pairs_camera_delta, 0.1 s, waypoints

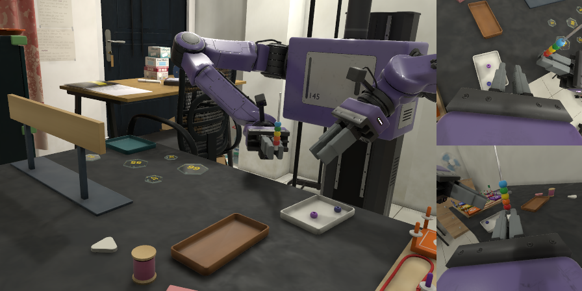R 120 12 788, 5 29 -96, -100 -2 -6, 9. L 199 15 715, -74 68 1, -26 -30 92, 19. Camera 320, 4 -96 -29

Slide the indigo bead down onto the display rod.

R: position x=+0 y=+0 z=+0 rotation rx=+0.6 ry=+0.1 rz=-0.1 grip=-8 | L: position x=+23 y=+28 z=-21 rotation rx=+0.1 ry=+0.2 rz=+0.1
